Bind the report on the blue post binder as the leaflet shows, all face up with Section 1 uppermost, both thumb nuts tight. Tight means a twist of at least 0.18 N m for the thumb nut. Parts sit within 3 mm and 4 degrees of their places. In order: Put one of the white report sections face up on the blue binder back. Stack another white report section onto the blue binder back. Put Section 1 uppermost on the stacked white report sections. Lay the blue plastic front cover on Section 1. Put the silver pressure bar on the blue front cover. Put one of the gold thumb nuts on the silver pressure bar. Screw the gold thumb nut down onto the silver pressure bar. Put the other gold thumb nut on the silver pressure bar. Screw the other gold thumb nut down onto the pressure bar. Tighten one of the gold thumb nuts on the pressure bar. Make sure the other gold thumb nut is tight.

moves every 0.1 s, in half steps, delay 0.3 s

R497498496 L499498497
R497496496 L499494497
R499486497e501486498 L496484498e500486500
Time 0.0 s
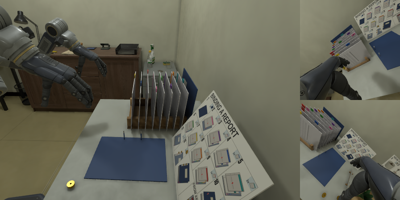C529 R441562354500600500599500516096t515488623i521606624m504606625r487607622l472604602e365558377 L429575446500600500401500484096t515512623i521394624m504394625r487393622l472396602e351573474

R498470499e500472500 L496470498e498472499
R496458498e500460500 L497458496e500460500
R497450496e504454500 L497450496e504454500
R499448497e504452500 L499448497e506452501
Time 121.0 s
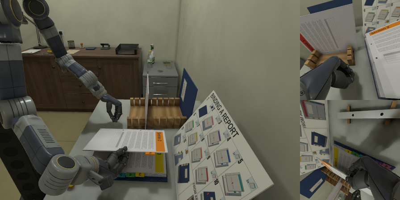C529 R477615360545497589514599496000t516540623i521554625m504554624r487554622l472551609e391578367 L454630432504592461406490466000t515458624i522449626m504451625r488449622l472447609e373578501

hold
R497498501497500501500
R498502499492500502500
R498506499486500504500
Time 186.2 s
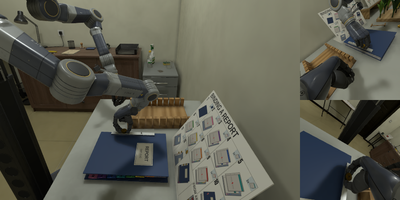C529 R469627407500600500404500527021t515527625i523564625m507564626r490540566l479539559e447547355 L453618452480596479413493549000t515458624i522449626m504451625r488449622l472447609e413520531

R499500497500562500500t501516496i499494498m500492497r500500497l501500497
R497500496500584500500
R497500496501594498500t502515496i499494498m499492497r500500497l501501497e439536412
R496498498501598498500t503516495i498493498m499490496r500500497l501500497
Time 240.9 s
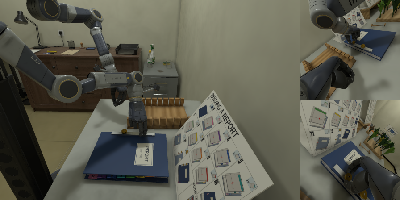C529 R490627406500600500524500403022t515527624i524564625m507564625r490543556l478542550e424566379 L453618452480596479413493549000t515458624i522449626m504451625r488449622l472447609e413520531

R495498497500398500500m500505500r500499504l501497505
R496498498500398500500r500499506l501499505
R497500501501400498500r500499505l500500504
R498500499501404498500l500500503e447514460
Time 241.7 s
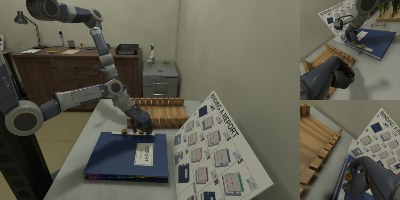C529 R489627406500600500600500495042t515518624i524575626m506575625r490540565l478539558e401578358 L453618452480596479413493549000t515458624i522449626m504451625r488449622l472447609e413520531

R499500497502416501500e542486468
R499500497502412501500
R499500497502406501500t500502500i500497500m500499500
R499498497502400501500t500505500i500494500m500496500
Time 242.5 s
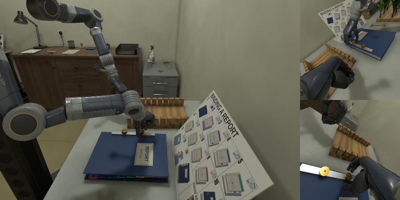C529 R490628406501600499526501597037t515520624i524572626m506574625r490540566l478539559e416572347 L453618452480596479413493549000t515458624i522449626m504451625r488449622l472447609e413520531

R498496499501476503500t500501500i500498500m500500501r500499500l501500500
R496496498499488502500t500505499i500496499m500497499r500500499
R498498499500496500500t500503500i500496500m500495500r500500501l500500501
Ri500496500
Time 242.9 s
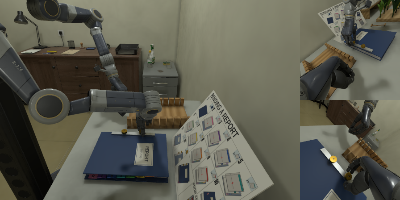C529 R490628406501600500474500597029t515525624i524567625m506570625r490540566l478539559e432562350 L453618452480596479413493549000t515458624i522449626m504451625r488449622l472447609e413520531

Rt500498500i500501500m500496500
R496500498500504500500m500495500
R498500499500512500500m500495500
R499498497500526500500t500502500i500499500m500499500
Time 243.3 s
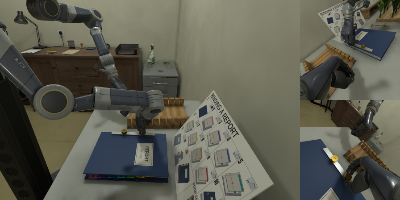C529 R490627406500600500469500595021t515528624i524564626m506565625r490540566l479539560e434561351 L453618452480596479413493549000t515458624i522449626m504451625r488449622l472447609e413520531

R497498496500542500500t500508499i500496499m500498498r500500498l500500498
R496500495500564500500t500509498m500497498r500500497
R496500498498588499500t501509498i499496499r500500497l501500497
R498500499498598499500t502509498i499495499m499494498r500500497
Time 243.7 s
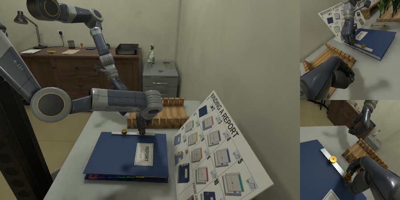C529 R490627406500600500483500599021t515527624i524565625m506563626r490540566l479539560e428565348 L453618452480596479413493549000t515458624i522449626m504451625r488449622l472447609e413520531

R498498499501600498500t503511497i499494498m499493497r500500497l501501498
R499498502501596498500t503513496i499493498m499492497r500500497l500500498
R499498502501592498500t503515495i498492497m500492496r500500497l500500498e435524549
R497498501498590499500t502517495r500500497l500500498e447518555
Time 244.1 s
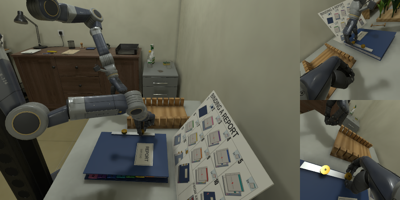C529 R490628406499600499539501592019t514529624i524564625m506563625r490540563l479539557e413573348 L453618452480596479413493549000t515458624i522449626m504451625r488449622l472447609e413520531

R497498501498588499500t502518495i499491498m500492497l500501498e470510547
R498498499498588499500r500501498l500501498e491502541
R498498499498592499500l500501498e511496542
R500500500498596499500
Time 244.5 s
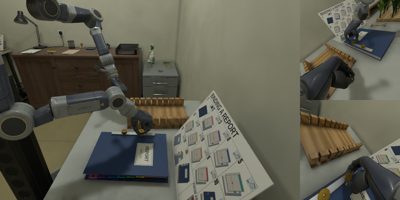C529 R490628406499600500590500543018t515529623i523563624m506562624r490540559l479540554e398579357 L453618452480596479413493549000t515458624i522449626m504451625r488449622l472447609e413520531

R500500500500600500500r499501499l500501499
R500498500500602500500
R500498500497604501500
R500498500499604502500t503518494r500502499
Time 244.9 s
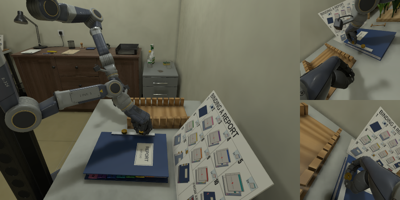C529 R490628406500600500597500475017t515529624i524562625m506562625r491541557l478541551e399579366 L453618452480596479413493549000t515458624i522449626m504451625r488449622l472447609e413520531

R498498499500586500500
R498498499500562500500
R498498499499540502500
R498498499501524503500t505519494
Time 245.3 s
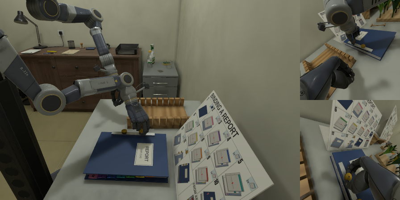C529 R490627406500600500543500410017t514529624i524561625m506562625r490543556l478542551e417569383 L453618452480596479413493549000t515458624i522449626m504451625r488449622l472447609e413520531

R498498499502512501500
hold
hold
Rt502511497i499495498m500495498
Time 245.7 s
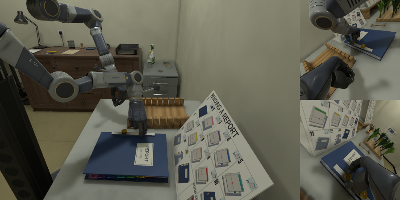C529 R489628406500600500517500402017t514529624i524562625m506562625r490543556l478542551e421564387 L453618452480596479413493549000t515458624i522449626m504451625r488449622l472447609e413520531

R500498500500498500500t500502500i500499500m500499500
R500498500500494500500t500499500i500501500m500501500
R498498499500486500500t500498500i500502500m500502500
R498500499500470500500t500496500i500503500m500503500
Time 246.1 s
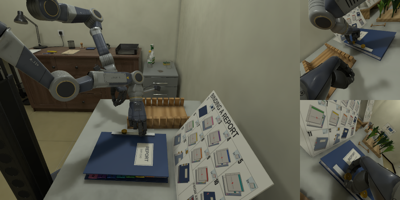C529 R489627406500600500516500401018t515529624i524562625m506562625r490543556l478542551e422564388 L453618452480596479413493549000t515458624i522449626m504451625r488449622l472447609e413520531

R499500497500452500500t500494500i500507500m500507500r500499501l500499501
R497500496500428500500t500492500i500510500m500512499r500500503l500500503
R497500496500408500500r500498506l500499504
R496500498502398501500m500504500r500499503l501497504
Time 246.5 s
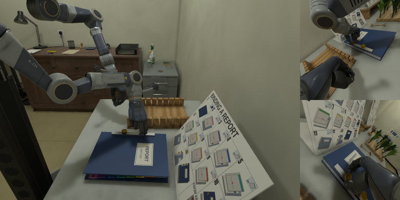C529 R490627406500600500528500404023t515526624i524565625m506565626r490543556l478542551e419567385 L453618452480596479413493549000t515458624i522449626m504451625r488449622l472447609e413520531

R496500498500398500500r500498504l501498505
R496500498501402498500r500498504
R498500499501408498500i499501500
R498498499500414500500r500500502l500500502
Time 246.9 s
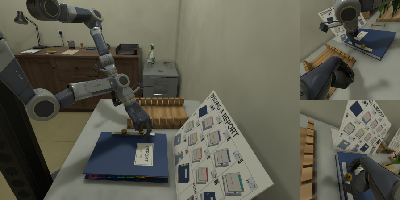C529 R490628406499600500587501450041t514519624i524574625m506576625r490541561l478539556e403578368 L453618452480596479413493549000t515458624i522449626m504451625r488449622l472447609e413520531

R499498497500418500500
R499500497503420499500r500501501
R499500497502420501500
R499500497500420500500
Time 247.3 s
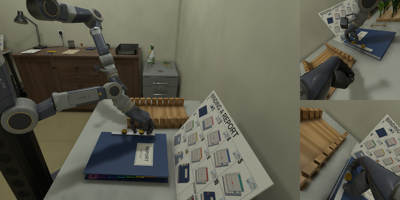C529 R489627406499600499600501509042t514518624i523575625m506575625r490540565l479539559e396579363 L453618452480596479413493549000t515458624i522449626m504451625r488449622l472447609e413520531

R499500497500414500500
R499500497502404501500
R499498497502398501500t501504500i500495500m500495500
R498498499502396501500
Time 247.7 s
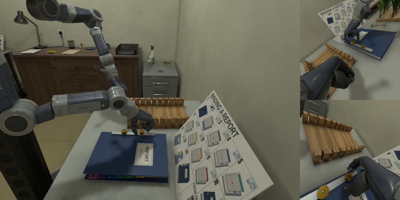C529 R489627406500600499576500565042t514518624i523575625m506575625r490540566l478539560e399579361 L453618452480596479413493549000t515458624i522449626m504451625r488449622l472447609e413520531

R498498499502408501500t500504500i500495500m500495500
R498498499500430500500t500503500i500497500m500497500
R496498498499452502500t500503500
R496496498499472502500m500498500l501500499
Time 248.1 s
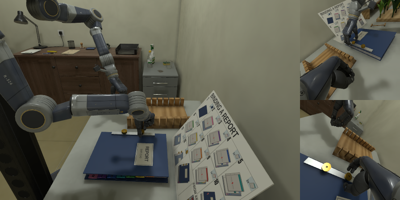C529 R490628406501600500510500599035t515521624i523572625m506571625r490540566l478539560e417573359 L453618452480596479413493549000t515458624i522449626m504451625r488449622l472447609e413520531

R497496496500486500500t500507499i500496499m500496499r500500498l501500498
R496498498t500504500i500495500m500495500r500500501l501500500
R498500499m500496500r500500501l500500501
Rt500497501i500497501m500496501l500500501
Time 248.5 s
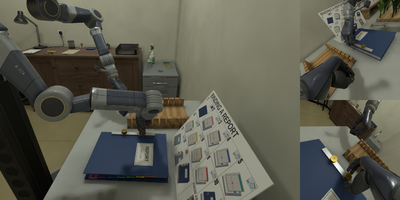C529 R490627406500600500470500595028t515525624i523569625m506568625r490540566l479539559e429565360 L453618452480596479413493549000t515458624i522449626m504451625r488449622l472447609e413520531

R498500499500504500500i500495500m501500500
R498498499500510500500t500506499i500497499m500498499r500500499l500500499
R497498496500522500500t501514497i499495498m500495498r500500497l500500497
R499498497500538500500t501515496i499495498m499494498
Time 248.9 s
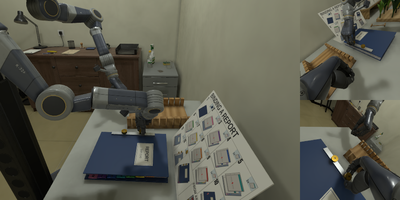C529 R490627406500600500469500595022t515527624i523564626m506564626r490540566l479539560e430565360 L453618452480596479413493549000t515458624i522449626m504451625r488449622l472447609e413520531

R499500497500560500500m500494497r500500497l501500497
R498500499500584500500i499492498m500493498r500500497l501501497
R498498499500598500500r500500497
R498498499501602498500t502513496m500492497r500500497l500500498
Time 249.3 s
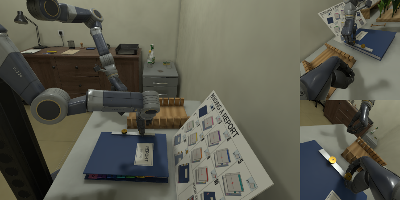C529 R490628406500600500486500599018t515529624i523563625m506563625r490540564l479539557e424569359 L453618452480596479413493549000t515458624i522449626m504451625r488449622l472447609e413520531

R497498501501600498500t502516495i498491497m499491496r500500497l500500498
R497498501500594500500t503518495i498490497m499491496l500500498e438514521
R498498499500588500500t503519494m499490496r500501498l500501498e456508531
R498498499498586499500e471504532
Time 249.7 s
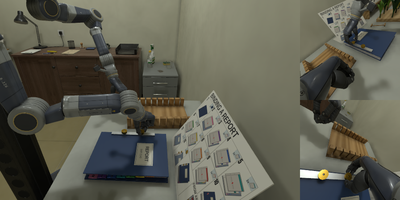C529 R490628406500600500562500579018t515529624i524562625m507562625r490540560l479540554e401578360 L453618452480596479413493549000t515458624i522449626m504451625r488449622l472447609e413520531

R498498499498586499500l500501499e487500536
R498498499500590500500m500491496r499501499l500501499e500494546
R498500499500596500500
R498500499500600500500
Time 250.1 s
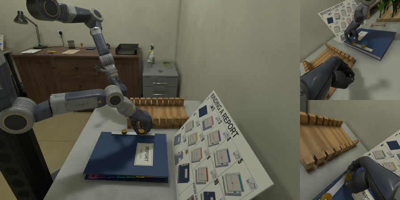C529 R490628406500600500597500523017t515530624i524562625m505562625r491541557l479541552e393580367 L453618452480596479413493549000t515458624i522449626m504451625r488449622l472447609e413520531

R498498499500602500500r500502499
R500498500499604502500
R500498500499604502500
R498498499499590502500
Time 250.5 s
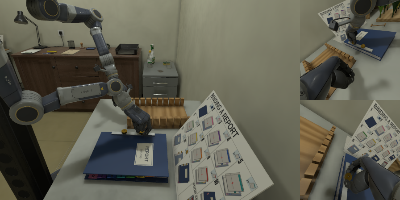C529 R490628406500600501592500460017t515529624i524562625m506561625r490542556l478542551e397578375 L453618452480596479413493549000t515458624i522449626m504451625r488449622l472447609e413520531

R498498499499568502500
R498498499499546502500
R499496497500528500500
R499496497502514501500
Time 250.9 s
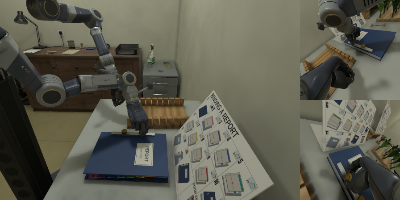C529 R490628406501600500540500408017t514529624i523562625m506562625r490543556l478542551e410569391 L453618452480596479413493549000t515458624i522449626m504451625r488449622l472447609e413520531

hold
Rt502512497i499493498m500493498
R498498499
hold
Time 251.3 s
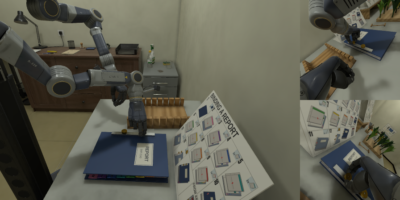C529 R490628406501600500516500401017t514530624i524562625m506562625r490543556l478542551e416563395 L453618452480596479413493549000t515458624i522449626m504451625r488449622l472447609e413520531

R498498499500500500500t501506499i499497499m500497499
Rt500500499i499500500m500500499
R498500499500496500500t500499500i500502500m500502500
R498500499500490500500t500498500i500503500m500503500
R498498499500476500500t500496500i500503500m500503500
R497498496500460500500t501492500i500509500m500509500r500498502l500499502
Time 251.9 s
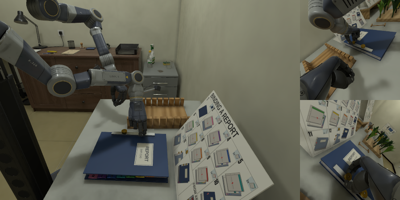C529 R490627406500600500516500401020t514528624i523563626m506563625r490543556l478542551e417563395 L453618452480596479413493549000t515458624i522449626m504451625r488449622l472447609e413520531

R497500496500438500500t501492500i500510499m500511499r500499504l500499503
R497500496500414500500i500507500m501507500r500498507l501497504e435550444
R496500498500402500500i500503500l501499505
R496500498500398500500r500500503
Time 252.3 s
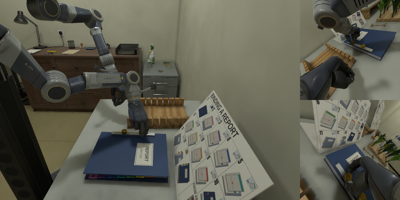C529 R490627406500600500540500408033t514522624i523570626m506571626r490542557l478541552e412567392 L453618452480596479413493549000t515458624i522449626m504451625r488449622l472447609e413520531

R499500497500398500500r500500502l500500503
R499498497503400499500r500500502
R499498497503404499500l500500502e480510448
R499498497501410498500r500499502e500506454
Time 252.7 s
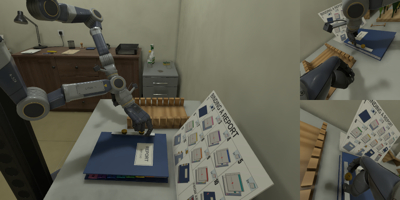C529 R489628406499600499592500461042t515518624i523575626m507575625r490541563l479539557e398577378 L453618452480596479413493549000t515458624i522449626m504451625r488449622l472447609e413520531

R499500497501414498500e515502465
R499500497502414501500e530496471
R499500497502414501500e547492473
R500500496502408501500
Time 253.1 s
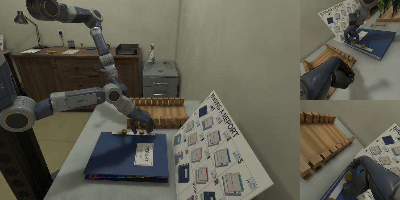C529 R489627406500600499595500531042t515518624i523575625m507575626r490540566l478539559e393580366 L453618452480596479413493549000t515458624i522449626m504451625r488449622l472447609e413520531

R500500496501400503500t500501500i500498500m500498500
R499498497502398501500t500505500i500495500m500495500
R499498497502398501500i500495500m500494500
R500498496501412503500t500504500i500495500
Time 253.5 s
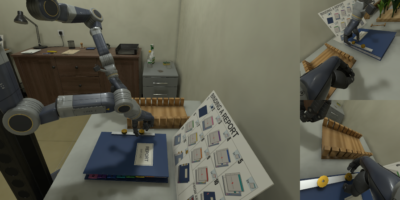C529 R489628406501600499553501585042t515518624i523575625m507575626r490540566l478539560e402578361 L453618452480596479413493549000t515458624i522449626m504451625r488449622l472447609e413520531

R500496496501434503500t500503500
R497496496502458501500t500503499i500498499m500497499r500500499
R497498496500476500500t500499500i500499500m500499500r500501500
R497498496499488502500t500503500i500496500m500495500
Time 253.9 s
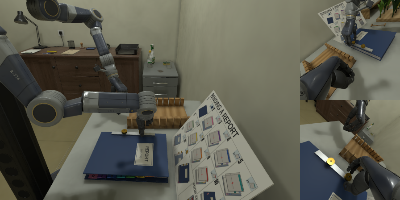C529 R490628406500600500480500598030t515523624i523569626m507569625r490540566l478539560e426568360 L453618452480596479413493549000t515458624i522449626m504451625r488449622l472447609e413520531

hold
R498498499500500500500i500495500m500495500
Rt500503501i500495500m500499500r500499500
R499500497500506500500t500499501i500495500
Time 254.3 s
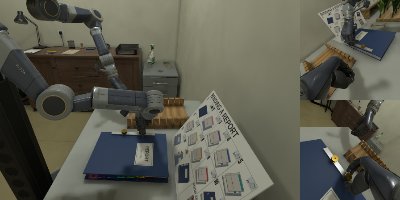C529 R490628406500600500469500595023t515526624i523565625m507565625r490541566l478539560e430565361 L453618452480596479413493549000t515458624i522449626m504451625r488449622l472447609e413520531

R499500497500512500500t500504499i500498499m500497499
R499498497500526500500t501511496i499496498m499493497r500500497l501500498
R499498497500540500500t501516495i499493497m499491497
R498500499501564498500t502512497i499494498m500494498r500500497l501500497
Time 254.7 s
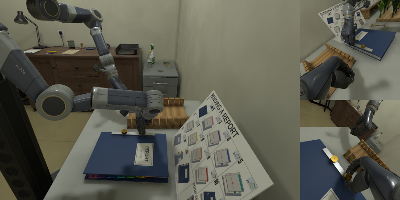C529 R490628406500600500471500596021t515527625i524562626m507564626r490540566l478539560e429565361 L453618452480596479413493549000t515458624i522449626m504451625r488449622l472447609e413520531

R498498499499588497500t502512497i499493498m500493498r500500497
R496498498500600500500t502514496i498493498r500500497l500500498
R498500499500604500500t502515496i498492498m500492497r500500497l500500498
R498498499500598500500t502517495i498490497m500491496r500500497l500500498
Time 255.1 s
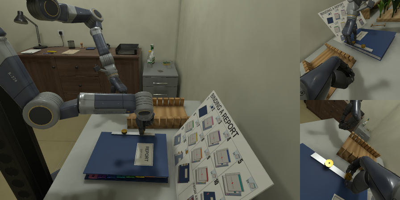C529 R490628406500600500511500599018t515529624i524562625m506562625r490540563l479539557e419572360 L453618452480596479413493549000t515458624i522449626m504451625r488449622l472447609e413520531

R498498499501590498500t502518495l500501498e442512523
R498500499500588500500r500501498l500501498e455508532
R498498499498586499500t503518494l500501498e473502533
R498498499498586499500m499491496r499501498l500501498e487498536
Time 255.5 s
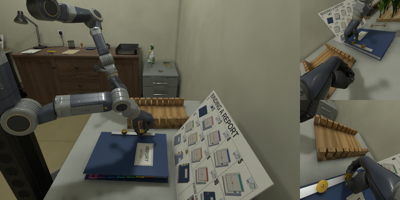C529 R490628406500600500582500557017t515529624i524562625m507562625r491540559l479540554e397579362 L453618452480596479413493549000t515458624i522449626m504451625r488449622l472447609e413520531

R498498499500592500500e502494547
R498500499500598500500
R498498499500600500500r500502499l500501499
R498498499500602500500
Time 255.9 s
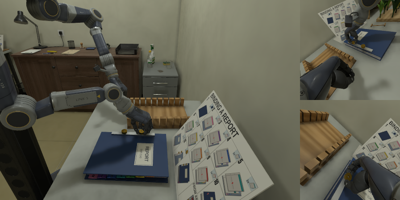C529 R490628406500600500600500493017t515529624i524562625m506562625r490541557l478541551e393579371 L453618452480596479413493549000t515458624i522449626m504451625r488449622l472447609e413520531

R498498499499604502500
R498498499499604502500
R498498499499586502500
R498496499499564502500
